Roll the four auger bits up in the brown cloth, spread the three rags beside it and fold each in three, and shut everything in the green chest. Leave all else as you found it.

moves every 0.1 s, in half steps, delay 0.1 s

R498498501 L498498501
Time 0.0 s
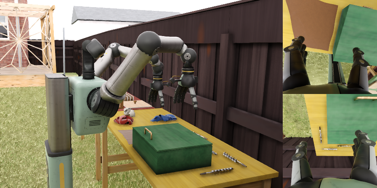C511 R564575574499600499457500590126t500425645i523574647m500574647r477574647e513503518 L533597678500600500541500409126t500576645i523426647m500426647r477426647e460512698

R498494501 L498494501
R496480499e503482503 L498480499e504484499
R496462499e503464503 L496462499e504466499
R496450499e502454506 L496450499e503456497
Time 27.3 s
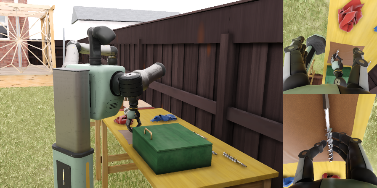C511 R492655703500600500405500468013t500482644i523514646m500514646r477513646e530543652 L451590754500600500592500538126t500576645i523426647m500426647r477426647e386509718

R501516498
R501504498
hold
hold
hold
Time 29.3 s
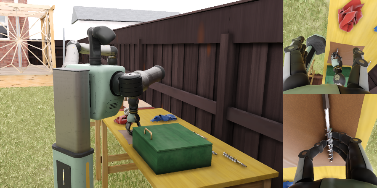C511 R492659703500600500405500468013t500482644i523514646m500514646r477513646e530546652 L451590754500600500592500538126t500576645i523426647m500426647r477426647e386509718

hold
Rt500511497i500493498m500493498r500493497
Rt500504499i500497499m500497499r500497499
Rt500500499i500501500m500501500r500501500
R499498496t500500499
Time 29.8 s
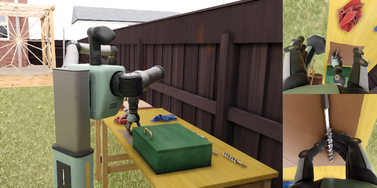C511 R492659703500600500405500468015t500481645i523514646m500514646r477514646e530546652 L451590754500600500592500538126t500576645i523426647m500426647r477426647e386509718

Rt500500499i500501500m500501500r500501500
Rt500499500i500501500m500501500r500501500
Rt500498500i500503500m500503500r500503500
Rt500493500i500507500m500508500r500508500
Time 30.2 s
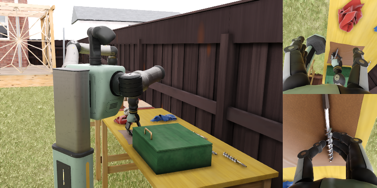C511 R492659703500600500405500468018t500480644i523516646m500516646r477516646e530546652 L451590754500600500592500538126t500576645i523426647m500426647r477426647e386509718

Rt500491500i500509500m500510500r500510500
Rt500493500
R501498498t500497500i500505500
hold
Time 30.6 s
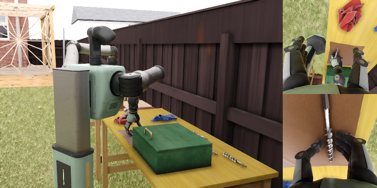C511 R492659703500600500405500468035t500472644i523525646m500525646r477525646e530546652 L451590754500600500592500538126t500576645i523426647m500426647r477426647e386509718

Rr500501500
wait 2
R501486496t500497500i500503500m500503500r500503500
R501474496
R503466497r500503500
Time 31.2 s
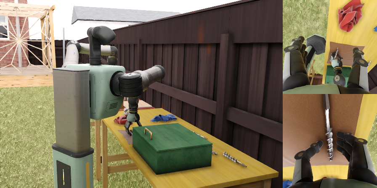C511 R492657703500600500405500468039t500471645i523528646m500527646r477527646e531544652 L451590754500600500592500538126t500576645i523426647m500426647r477426647e386509718

R508460498
R514450496
R519442495
R528436495
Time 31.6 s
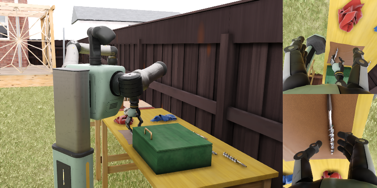C511 R496645702500600500405500468041t500469645i523529646m500529646r477529646e534538649 L451590754500600500592500538126t500576645i523426647m500426647r477426647e386509718

R530432494
R530430494
R530428494e511452479
R535434491
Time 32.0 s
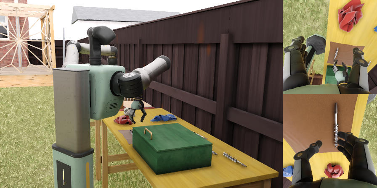C511 R501632702500600501405500468041t500469645i523529646m500529646r477529646e538528644 L451590754500600500592500538126t500576645i523426647m500426647r477426647e386509718

R542442487
R553456480
R563468473
R571480465
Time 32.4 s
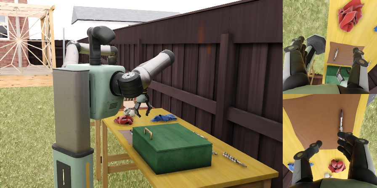C511 R512622698500600501405500468041t500469645i523529646m500529646r477529646e545521636 L451590754500600500592500538126t500576645i523426647m500426647r477426647e386509718

R575486462
R579486461e540488454
R577486461e535486454
R577486461
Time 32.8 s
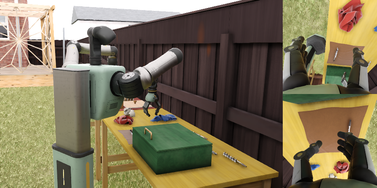C511 R529619691500600500405500468041t500469645i523529646m500529646r477529646e554518626 L451590754500600500592500538126t500576645i523426647m500426647r477426647e386509718

R577488461
R579490461
R580490458
R581492452
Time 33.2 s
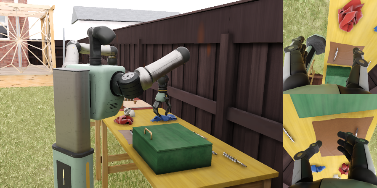C511 R546617683500600500405500468041t500469645i523529646m500529646r477529646e562517614 L451590754500600500592500538126t500576645i523426647m500426647r477426647e386509718

R577496447e526494448
R578500444
R582498441
R579500440
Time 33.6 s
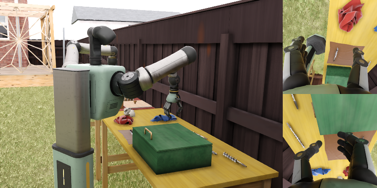C511 R563617671500600500405500468041t500469645i523529646m500529646r477529646e569517601 L451590754500600500592500538126t500576645i523426647m500426647r477426647e386509718

R578500442
R580502442e524524450
R580500442
R577500440
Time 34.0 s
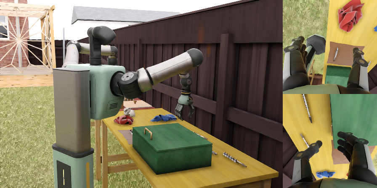C511 R581617659499600501405500468041t500469645i523529646m500529646r477529646e574521588 L451590754500600500592500538126t500576645i523426647m500426647r477426647e386509718

R579500440
R578500442
R578500442
R571504446
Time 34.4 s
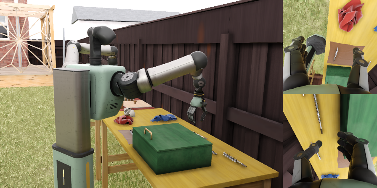C511 R598618646499600501405500468041t500469645i523529646m500529646r477529646e576523578 L451590754500600500592500538126t500576645i523426647m500426647r477426647e386509718

R562510451
R550520460
R534530471e509526496
R521540478e510532499
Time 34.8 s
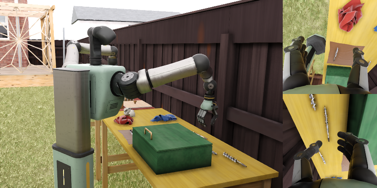C511 R609622638499600501405499468041t500469645i523529646m500529646r477529646e577527574 L451590753500600500592500538126t500576645i523426647m500426647r477426647e386509718

R511548485499500498500e509532504
R506554490e510540506
R503556495e510544508
R499562496e510548506
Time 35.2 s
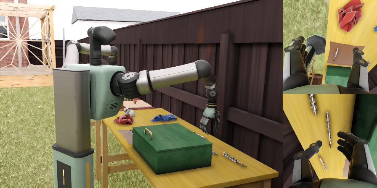C511 R612634635500600500405500468041t500469645i523529646m500529646r477529646e580536574 L451590754500600500592500538126t500576645i523426647m500426647r477426647e386509718

R498564499e507542513
R498566499e506544515
R498558501e505542511
R497536497
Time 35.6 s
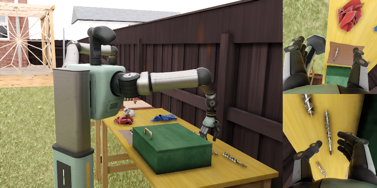C511 R612648635500600500405500468041t500469645i523529646m500529646r477529646e581545575 L451590754500600500592500538126t500576645i523426647m500426647r477426647e386509718

R499512498
hold
hold
hold
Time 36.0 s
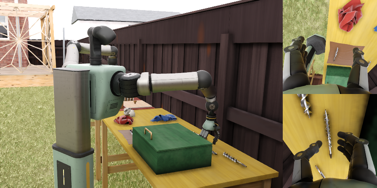C511 R612650635500600500405500468041t500469645i523529646m500529646r477529646e581546575 L451590754500600500592500538126t500576645i523426647m500426647r477426647e386509718

R498498499
R496498499
hold
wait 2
R499508502
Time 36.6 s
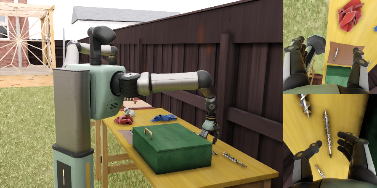C511 R611650635500600500405500468041t500469645i523529646m500529646r477529646e581546575 L451590754500600500592500538126t500576645i523426647m500426647r477426647e386509718

R500516506
R500520506
R498522507
R498522507
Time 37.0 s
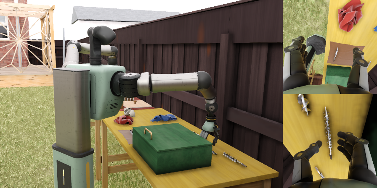C511 R612654637500600500405500468041t500469645i523529646m500529646r477529646e581548578 L451590754500600500592500538126t500576645i523426647m500426647r477426647e386509718

R500518506
R499510502
R498502501
hold
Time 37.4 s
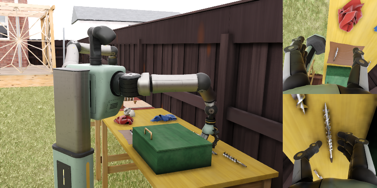C511 R612657638500600500405500468041t500469645i523529646m500529646r477529646e581550580 L451590754500600500592500538126t500576645i523426647m500426647r477426647e386509718

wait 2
R499500498
R499502498
R498504499498500501500
R498502499
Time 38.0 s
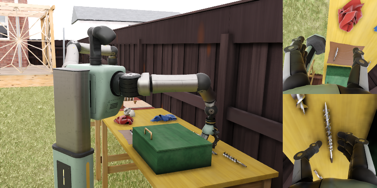C511 R612658638500600500405500468041t500469645i523529646m500529646r477529646e581550580 L451590754500600500592500538126t500576645i523426647m500426647r477426647e386509718

R498502499
R498502499
R498502499
R498502499
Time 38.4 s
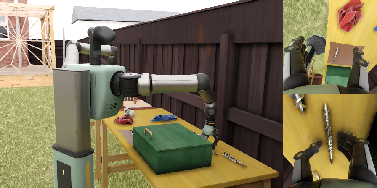C511 R612659638500600499405499468041t500469645i523529646m500529646r477529646e581550581 L451590754500600500592500538126t500576645i523426647m500426647r477426647e386509718

R499502498
R499502498
R498502499
R498502499
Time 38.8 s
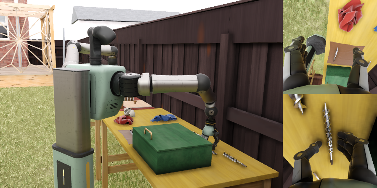C511 R612660638500600499405499468041t500469645i523529646m500528646r477529646e581551581 L451590754500600500592500538126t500576645i523426647m500426647r477426647e386509718

R498498499
hold
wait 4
R499498498501498498500t500502500i500498500m500498500r500498500
Rt500504500i500496500m500496500r500496500
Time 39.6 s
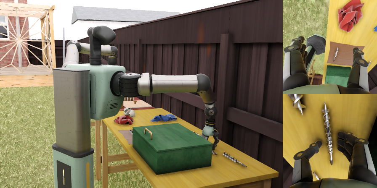C511 R612660638500600500405500468041t500469645i523529646m500528646r477529646e581551580 L451590754500600500592500538126t500576645i523426647m500426647r477426647e386509718

R498498499
R498498501t500504500i500496500m500496500r500496500
Rt500504500i500496500m500496500r500496500
Rt500504500i500496500m500496500r500496500
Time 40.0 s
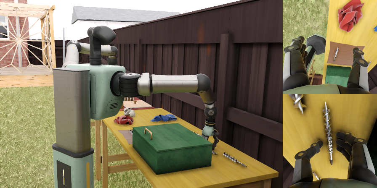C511 R612660638501600500406501467033t500473644i523524646m500524646r477525646e581551580 L451590754500600500592500538126t500576645i523426647m500426647r477426647e386509718

Rt500504500i500496500m500496500r500496500
Rt500504500i500496500m500496500r500496500
Rt500504500i500496500m500496500r500496500
Rt500504500i500496500m500496500r500496500
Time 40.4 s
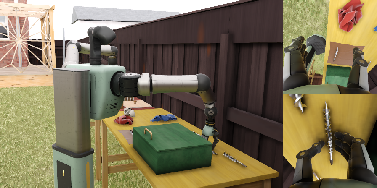C511 R612660638501600500406501467023t500478644i523519646m500519646r477520646e581551580 L451590754500600500592500538126t500576645i523426647m500426647r477426647e386509718

Rt500504500i500496500m500496500r500496500
Rt500504500i500496500m500496500r500496500
Rt500504500i500496500m500496500r500496500
Rt500504500i500496500m500496500r500496500
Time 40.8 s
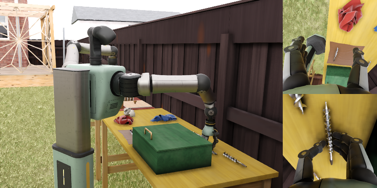C511 R612660638501600500406501467015t500482644i523515646m500515646r477516646e581551580 L451590754500600500592500538126t500576645i523426647m500426647r477426647e386509718

Rt500504500i500496500m500496500r500496500
Rt500499500i500496500m500496500r500496500
Rt500499500i500501500m500500501r500501500
Rt500507498i500498499m500497499r500498499
Rt500514495i500495498m500495498r500495498
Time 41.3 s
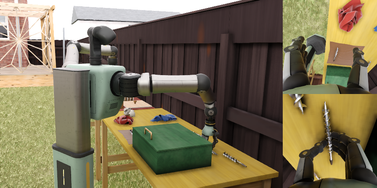C511 R612660638501600500406501467012t500482645i523512647m500512647r477513647e581551580 L451590754500600500592500538126t500576645i523426647m500426647r477426647e386509718

Rt500518493i500492497m500492497r500492497
Rt500516493i500492497m500492496r500492497
Ri500491497m500491496r500491497
hold
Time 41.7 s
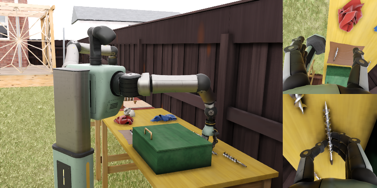C511 R612660638501600500406501467009t500486644i523512646m500512646r477512646e581551580 L451590754500600500592500538126t500576645i523426647m500426647r477426647e386509718

R498492499
R498482499
R498472499
R498466499
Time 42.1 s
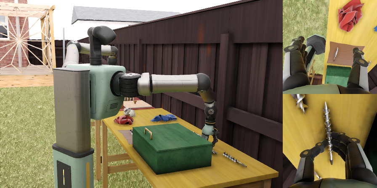C511 R612657638501600500406501467009t500486644i523512646m500512646r477512646e581549579 L451590754500600500592500538126t500576645i523426647m500426647r477426647e386509718

R499452498
R498440499
R498432501
R498424501
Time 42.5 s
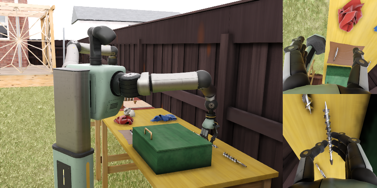C511 R612645638501600500406501467009t500486644i523512646m500512646r477512646e581544576 L451590753500600500592500538126t500576645i523426647m500426647r477426647e386509718

R498418499
R498420499
R493424504e494464508
R487430512e492460517
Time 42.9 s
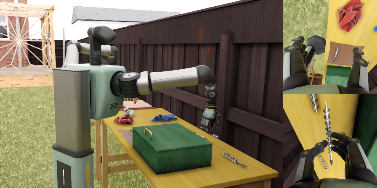C511 R612628638501600500406501467009t500486644i523512646m500512646r477512646e580537574 L451590753500600500592500538126t500576645i523426647m500426647r477426647e386509718

R476442527e491460527
R464456543e490466540
R449468557
R438480564e487476555
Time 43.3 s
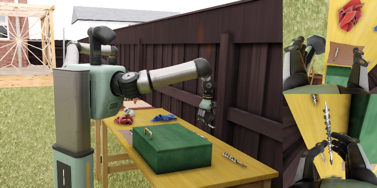C511 R604619647501600500406501467009t500486644i523512646m500512646r477512646e578530580 L451590753500600500592500538126t500576645i523426647m500426647r477426647e386509718

R432486565e486476557
R425490561e485480554
R420496556
R419498552501502502500
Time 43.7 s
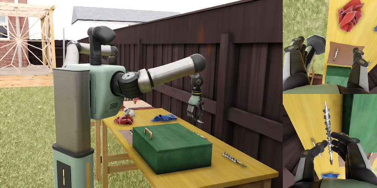C511 R589617661501600500406501467009t500486644i523512646m500512646r477512646e575526591 L451590754500600500592500538126t500576645i523426647m500426647r477426647e386509718

R415500553
R417500553e478486557
R417500553e472478559
R418498550e472486559
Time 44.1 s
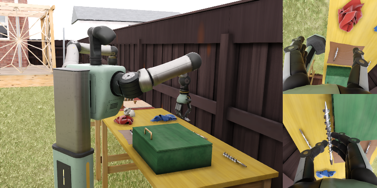C511 R571617673500600499405500468009t500486644i523512646m500512646r477512646e571523602 L451590754500600500592500538126t500576645i523426647m500426647r477426647e386509718

R418498550e472496559
R418498550
R416500551
R417500553
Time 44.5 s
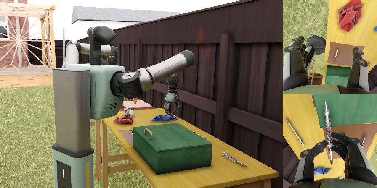C511 R551618686500600499405500468009t500486644i523512646m500512646r477512646e564523615 L451590754500600500592500538126t500576645i523426647m500426647r477426647e386509718

R418500550
R418500550
R417502546
R417504540502502501500e453506556
